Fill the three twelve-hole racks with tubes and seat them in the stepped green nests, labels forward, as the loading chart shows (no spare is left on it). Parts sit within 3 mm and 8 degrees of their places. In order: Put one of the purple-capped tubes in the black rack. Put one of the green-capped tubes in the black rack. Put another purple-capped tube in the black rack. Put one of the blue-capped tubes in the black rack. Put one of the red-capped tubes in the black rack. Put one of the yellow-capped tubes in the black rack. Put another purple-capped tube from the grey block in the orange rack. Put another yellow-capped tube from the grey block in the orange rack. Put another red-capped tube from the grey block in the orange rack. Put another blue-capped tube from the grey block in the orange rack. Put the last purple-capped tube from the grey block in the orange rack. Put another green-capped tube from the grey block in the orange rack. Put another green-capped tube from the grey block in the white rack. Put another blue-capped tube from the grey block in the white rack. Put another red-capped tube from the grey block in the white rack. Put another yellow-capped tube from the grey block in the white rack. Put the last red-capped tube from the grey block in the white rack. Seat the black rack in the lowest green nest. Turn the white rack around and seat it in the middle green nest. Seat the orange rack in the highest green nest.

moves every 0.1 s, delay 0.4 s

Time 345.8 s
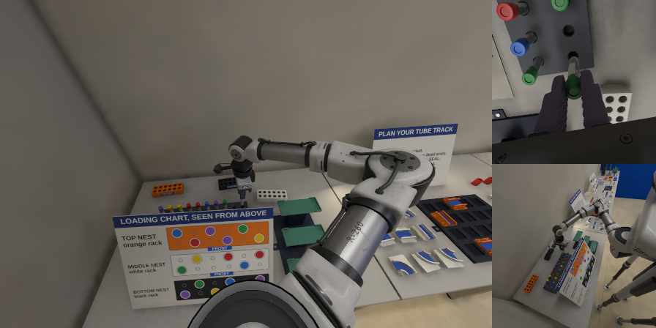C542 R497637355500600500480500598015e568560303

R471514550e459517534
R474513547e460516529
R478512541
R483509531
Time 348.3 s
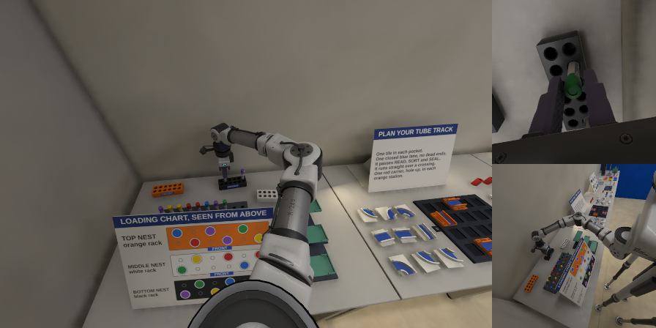C542 R476653392500600500480500598028e536576327

R500474496
R499470490500499500500
R498478478500497500500e513483492
R496488467500496500500e518485489
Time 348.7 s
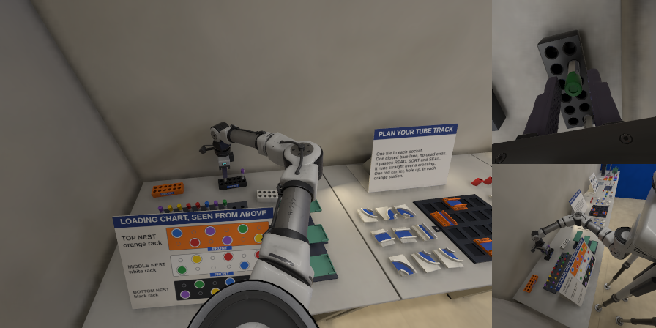C542 R476650391500600500480500598028e537574327

R495499456500495500500e520489488
R494504450500495500500e521492487
R494507447500495500500e519494488
R494507449500495500500e517496489
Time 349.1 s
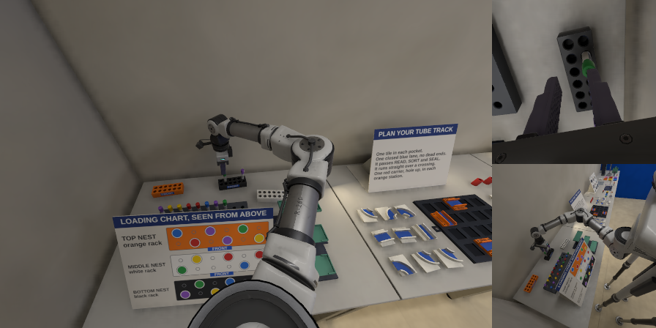C542 R475641381500600500476500597028e542568324

R495507454499495500500e513496491
R495506462499495500500e508497494
R496505472e506499496
R498504481499498500500e505500497
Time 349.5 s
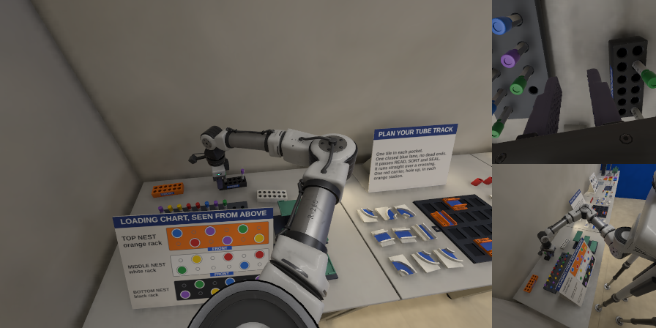C542 R473644362500600501470499595028e550565319

R499502491e501499499
hold
hold
R500500500
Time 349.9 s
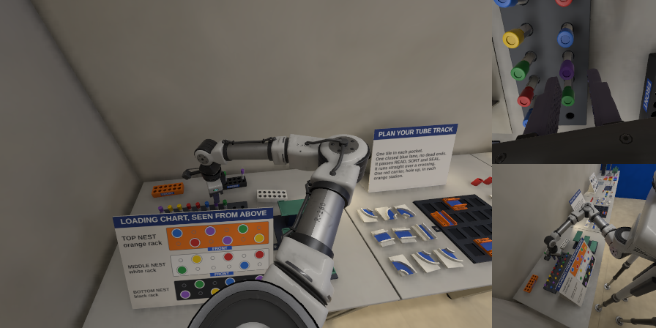C542 R471646349500600500465500594028e552564317

R500501500
R499505500
R499511501
R499516501
R500518501
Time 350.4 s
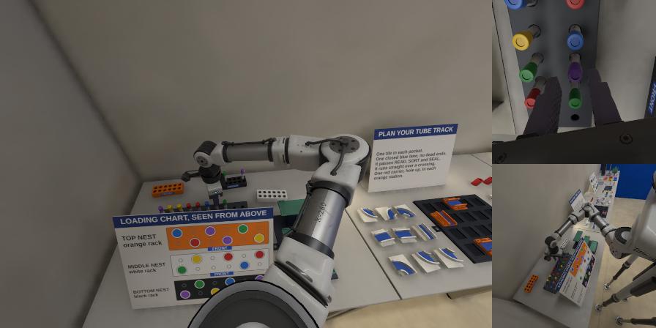C542 R471646349500600500465500594028e552564317

R500513501
R500507500
hold
hold
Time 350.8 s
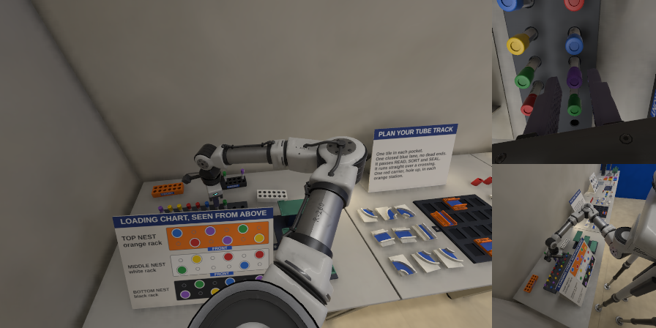C542 R471652349500600500465500594028e552567318

R500500500500500500483
hold
hold
hold
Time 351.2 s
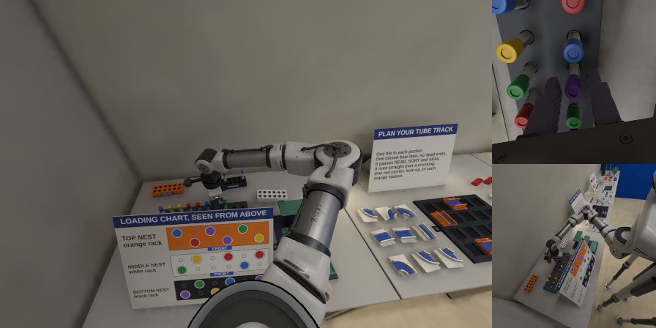C542 R471653349500600500465500594028e551568319

hold
hold
R500498500
R500492500
R500483500
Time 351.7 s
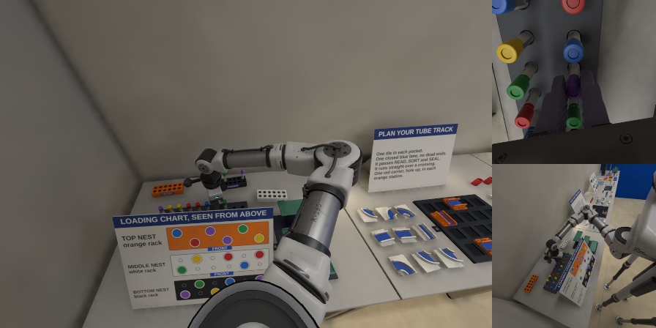C542 R471653349500600500465501594015e551568319

R501471501e502482495
R501463502e503478493
R500465509500501500500e501482495
R500476517500502500500e496491500
R500491531500504500500e491500506
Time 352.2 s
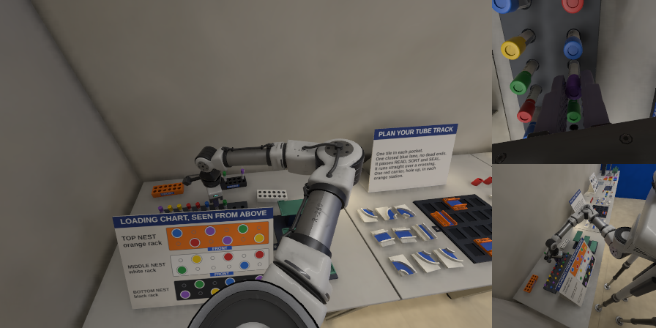C542 R471649349500600500465500594015e552565317

R501503542500505500500e486508511
R501511549500506500500e483514514
R501513550500506500500e482515514
R501512546501506500500e480513514
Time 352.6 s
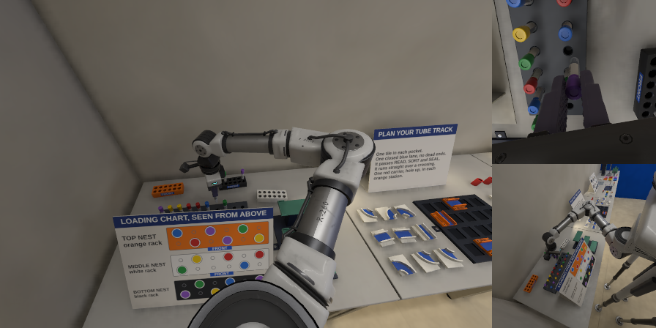C542 R471636357500600500468500595015e550560317

R502511539501505500500
R501508528501504500500
R501506518
R500503510501501500500
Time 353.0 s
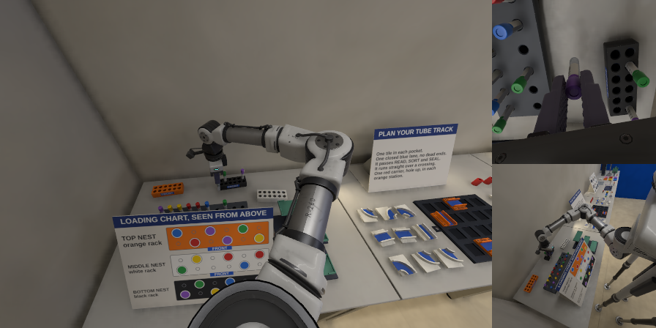C542 R472641376500600499476501597015e543566323

hold
hold
hold
R499504499
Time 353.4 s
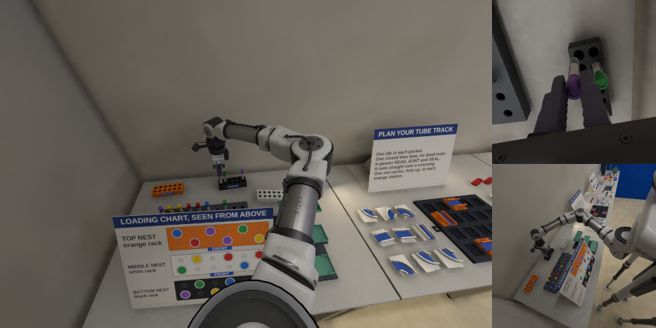C542 R472643385500600500479500598015e538570326

R499509499
R499515500
R499517500
R499518500
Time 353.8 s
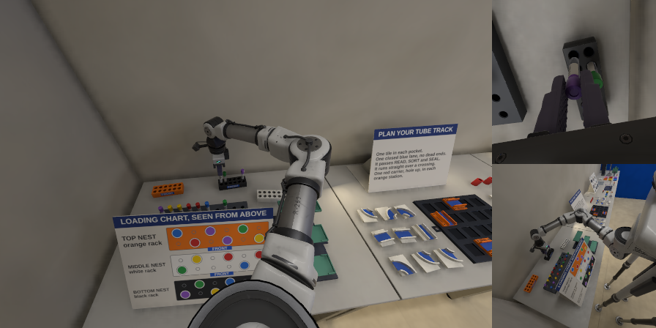C542 R472644385500600500479500598015e538570326

R500516500e499506501
R500511500e498501501
R500505500500500500513e498499501
Re500501500
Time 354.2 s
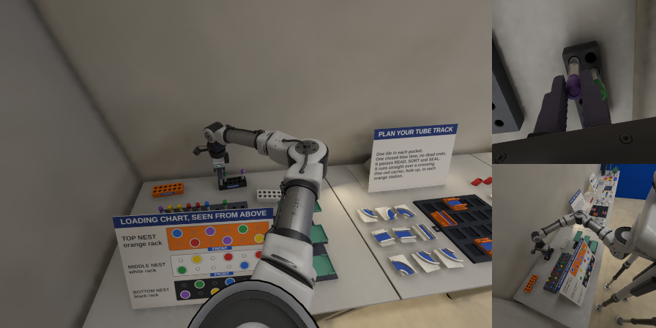C542 R471650385500600500479500598015e538574326

hold
hold
hold
hold
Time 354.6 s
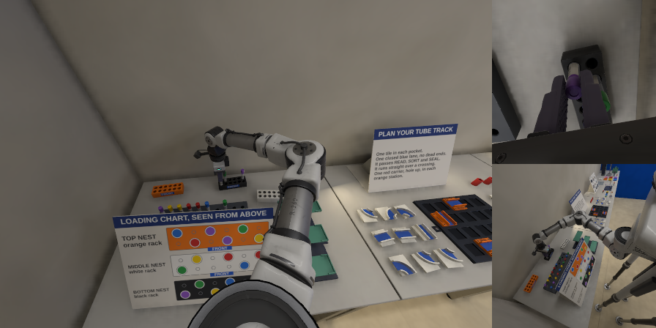C542 R471653385500600500479500598015e537574327

R500499500
R500490500
R500480499
R499470495
R497468488500499500500e505480495
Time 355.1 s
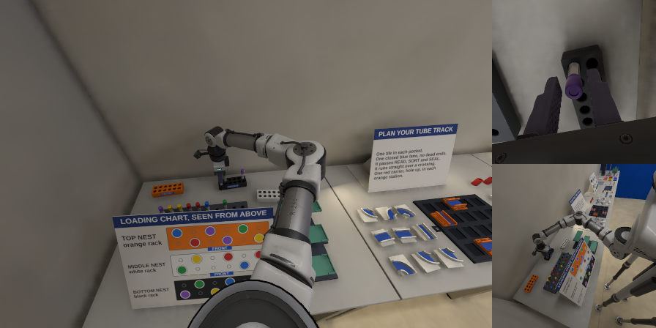C542 R472653385500600500479500598028e538574327

R493477475500497500500e508480493
R490492460500495500500
R488504450499494500500
R487509447499493500500e510496494
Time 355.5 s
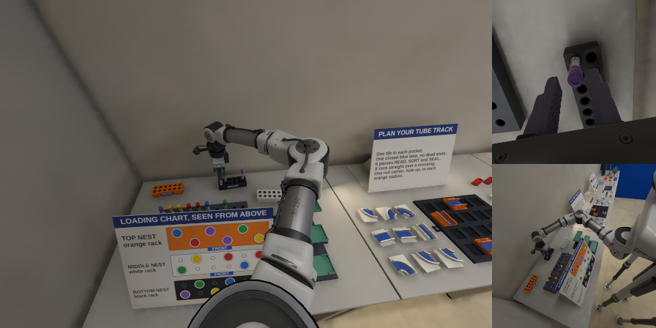C542 R471643383500600500479499598028e539569325

R486510449500493500500e507495495
R488509454500494500500e504497497
R491507466499496500500e502500499
R495505477499498500500
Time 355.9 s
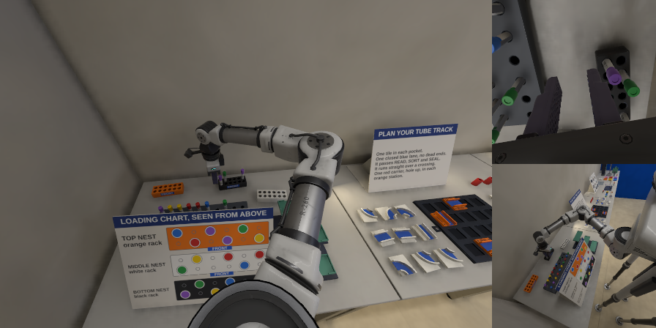C542 R466642364500600500471500596028e544565322

R497503489
R499501496500499500500
hold
hold
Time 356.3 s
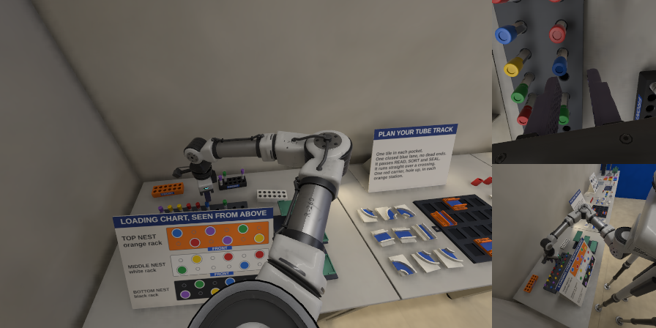C542 R463645349500600500465500594028e545564321

R500506501
R500512501
R500517500
R499518500
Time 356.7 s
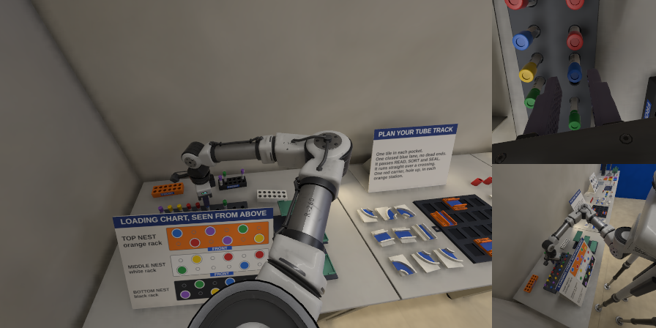C542 R462646348500600500464500593028e546564321

R499513500
R500508500
hold
hold
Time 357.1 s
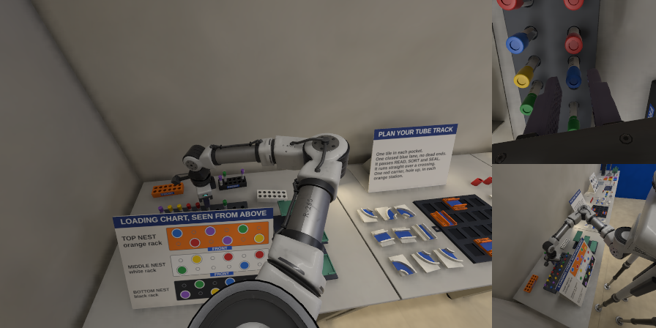C542 R462651348500600500464500593028e545568322

hold
R500500500500500500483
hold
hold
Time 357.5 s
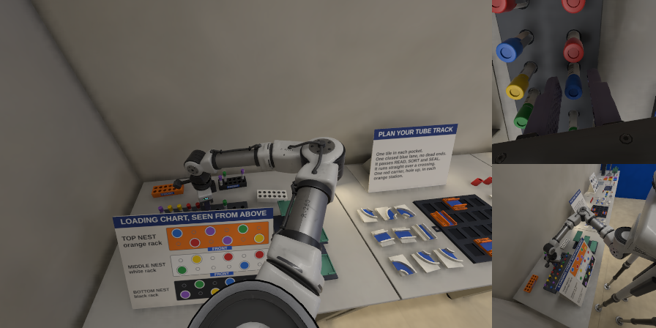C542 R462654348500600500464500593028e545569323

hold
hold
hold
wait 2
R500495500
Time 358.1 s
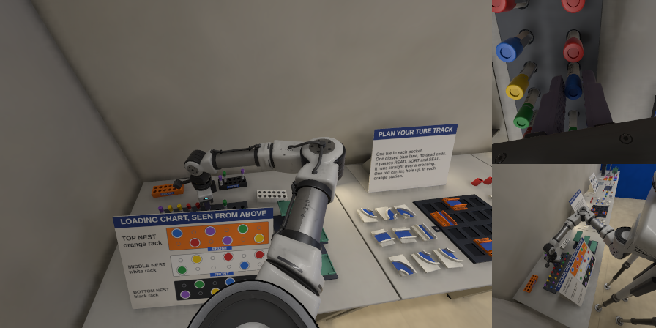C542 R462654348500600500464500593015e545569323

R500486500e500490498
R501475501e501483496
R501464501e502480494
R504463506500501500500e504482493
R508471515500502500500
R515485527499503500500
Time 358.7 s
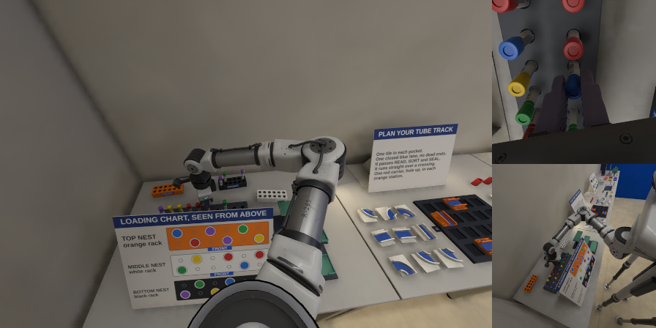C542 R462648349500600500464500593015e545565322

R521498538499504500500
R525506545500504500500e502508501
R526510549501505500500e499509503
R526510549501505500500e496510505
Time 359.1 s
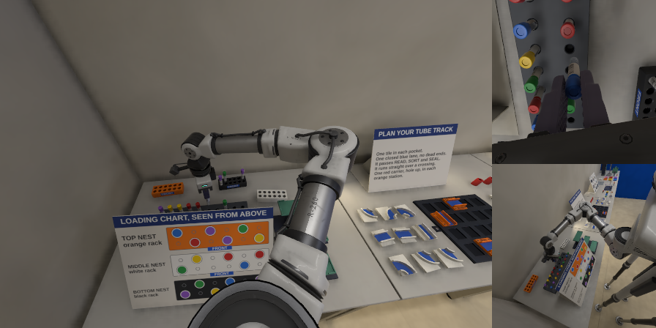C542 R466636355500600500467500594015e547561320

R526510549500505500500
R525510546500504500500
R522509541501504500500
R517507532501503499500
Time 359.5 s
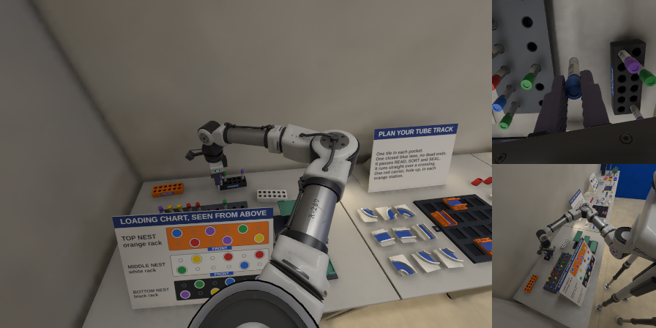C542 R476639374500600499473500596015e547565321

R512505523501502499500e491503505
R507503513
R503501506501501500500
hold
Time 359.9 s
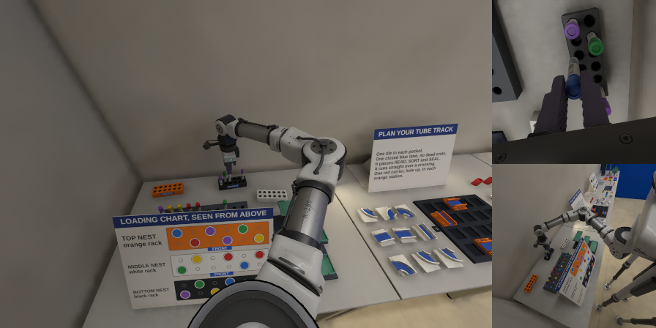C542 R484642389499600499478501598015e544571323

hold
hold
R500503499
R499508499
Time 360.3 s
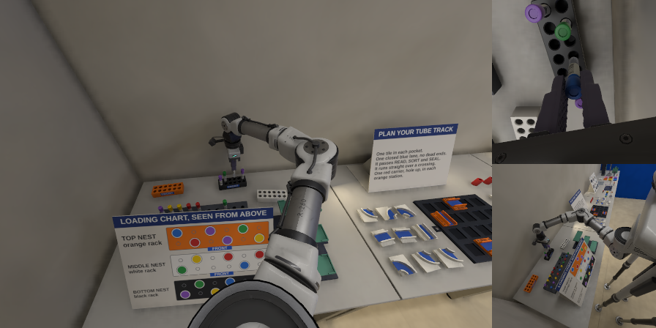C542 R487643394500600500480500598015e542571324

R499514499
R499517500
R500518500
R500517500
R501511500
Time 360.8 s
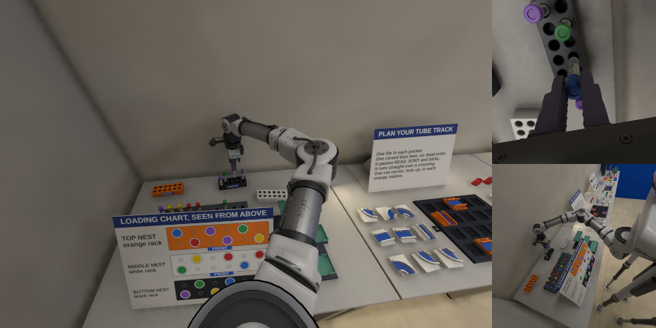C542 R487646394500600500480500598015e542572324

R500505500500500500513
R500501500
hold
hold
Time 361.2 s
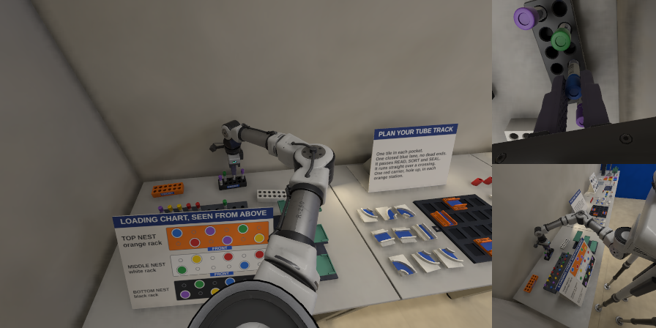C542 R487653394500600500480500598015e542576325

R500499500
R500491500
R499482499e501487498
R498473496500499500500
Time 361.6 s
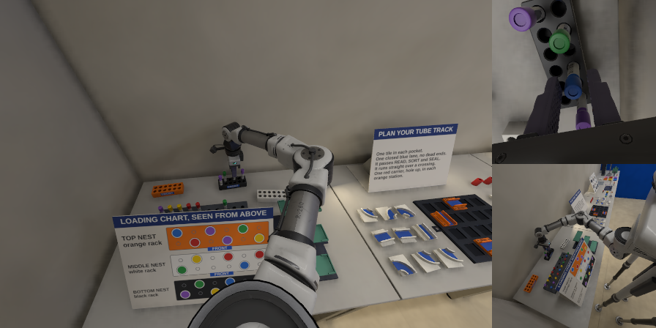C542 R487653394500600500480500598028e542576325

R494469491500498500500
R486477480500496500500
R478488470500494500500
R472499461500493500500e504490496
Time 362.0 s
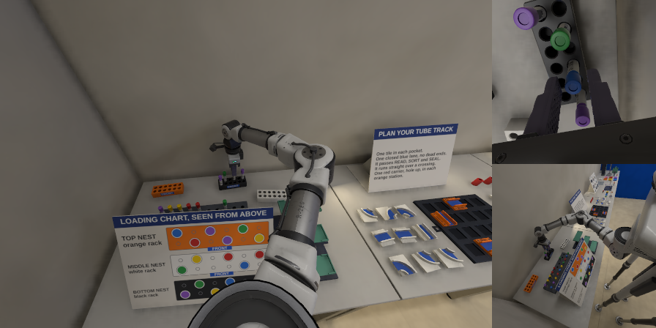C542 R486648394500600500480500598028e542572324

R469503457500492500500e501491498
R468505455499491500500e498494500
R467505455499491500500e497497501
R467506455500492500500e493498503
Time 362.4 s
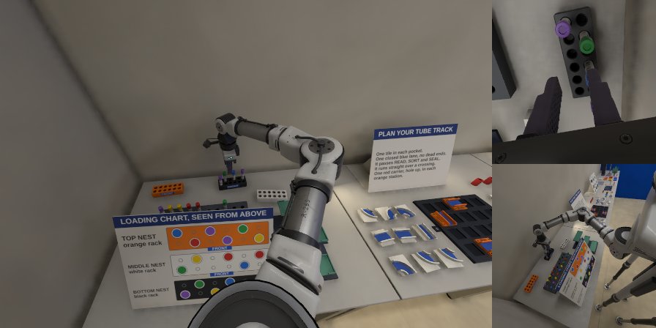C542 R480641384500600500473500596028e545568322

R468506455500492500500e492499504
R472505460499492500500e490499505
R476505466499493500500e490499505
R482504475499495500500
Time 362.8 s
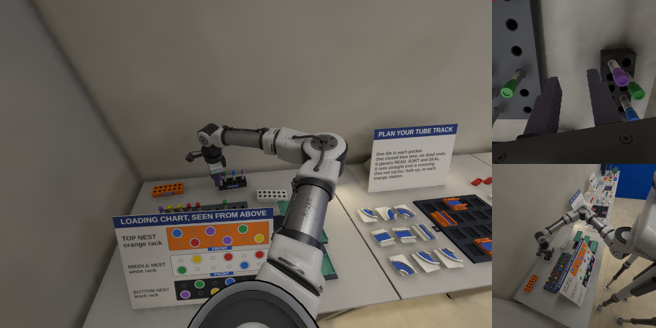C542 R465643363500600500460500592028e543565323

R488503483
R494501492500499500500
hold
hold
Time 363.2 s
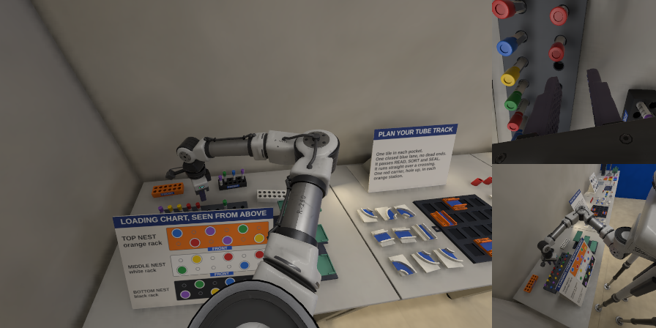C542 R455645349500600500452500588028e539565325

hold
R500506501
R500512502
R500517501
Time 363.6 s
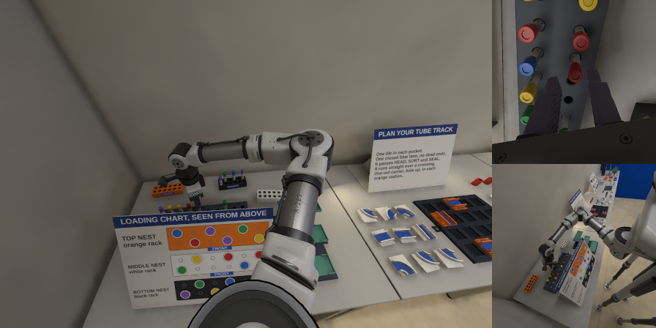C542 R453646347500600500451500587028e538565325

R500518500
R499513500
R500507500
hold
R500501500
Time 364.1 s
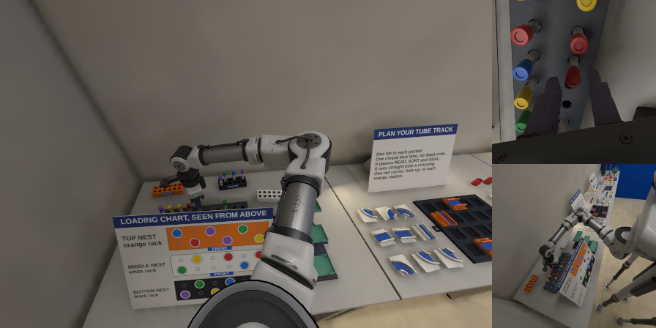C542 R453651347500600500451500587028e538569326

hold
R500500500500500501483
hold
R500500500500500500500
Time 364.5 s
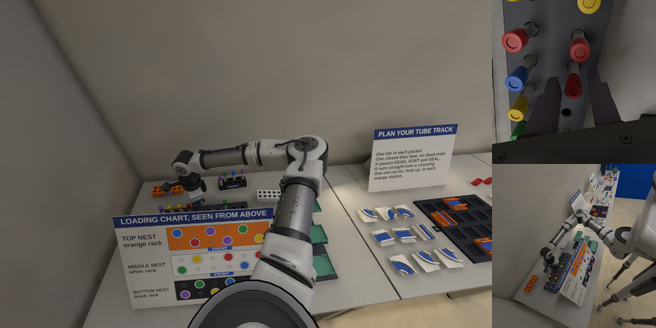C542 R453653347500600500451500587028e537570326

hold
hold
hold
R500495500
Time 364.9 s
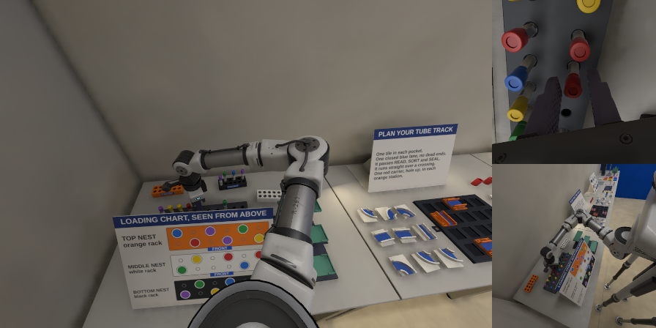C542 R453653347500600500451500587016e538570326

R500487500e501490498
R501476500e503484496
R501464500e502480495
R503460503e506480493
R508466509500501500500e506483493
